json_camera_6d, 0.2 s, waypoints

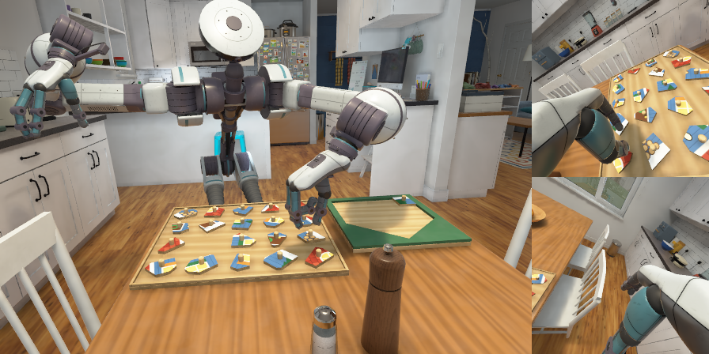R -526 -130 778, 4 95 31, -29 31 -91, 119, tips 21 -14 152, 30 130 154, 6 130 155. L 99 100 718, 4 94 33, 94 -15 30, 11, tips 21 -36 153, 23 -80 155, 9 -54 93. Base. Camera 407, -4 -95 -31
{"right": {"position": [-0.526, -0.130, 0.778], "rotation": [0.955, 0.053, -0.291, -0.293, 0.305, -0.906], "gripper": 0.119, "thumb": [0.021, -0.014, 0.152], "index": [0.030, 0.130, 0.154], "middle": [0.006, 0.130, 0.155]}, "left": {"position": [0.099, 0.100, 0.718], "rotation": [-0.334, -0.296, 0.895, 0.942, -0.146, 0.303], "gripper": 0.011, "thumb": [0.021, -0.036, 0.153], "index": [0.023, -0.080, 0.155], "middle": [0.009, -0.054, 0.093]}, "base": [0.000, 0.000, 0.000]}

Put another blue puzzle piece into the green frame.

{"right": {"position": [-0.526, -0.131, 0.778], "rotation": [0.955, 0.051, -0.291, -0.292, 0.305, -0.906], "gripper": 0.119, "thumb": [0.021, -0.014, 0.152], "index": [0.030, 0.130, 0.154], "middle": [0.006, 0.130, 0.155]}, "left": {"position": [0.057, 0.117, 0.689], "rotation": [-0.335, -0.286, 0.898, 0.941, -0.144, 0.306], "gripper": 0.011, "thumb": [0.021, -0.036, 0.153], "index": [0.023, -0.080, 0.155], "middle": [0.009, -0.054, 0.093]}, "base": [0.000, 0.000, 0.000]}
